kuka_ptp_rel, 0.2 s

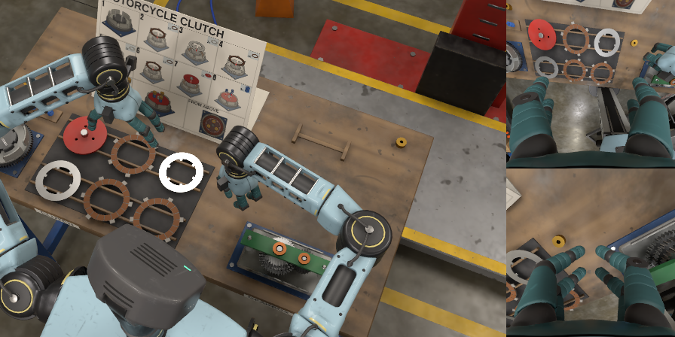R joints 87 22 -88 95 -93 92 19, 452 -31 83, -1 -1 -100, -59 -80 1, 14, tips 18 -15 131, 19 15 131, -19 15 130, -19 -15 131. L joints 127 47 -97 99 -62 105 -36, 432 200 308, 0 0 -100, 0 -100 0, 112, tips 19 66 131, 19 -66 131, -19 -66 131, -19 66 131. Torso joints 687. Base. Camera -135 -223 1466, 43 12 -90, 29 -96 1

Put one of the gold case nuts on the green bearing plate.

R: PTP_REL {A1 -0.81, A2 -6.16, A3 -0.96, A4 -9.43, A5 -0.70, A6 -1.28, A7 -15.23}
R: GRIP(15.0)
L: PTP_REL {A1 0.03, A2 0.01, A3 0.01, A4 0.06, A5 0.02, A6 0.00, A7 0.06}
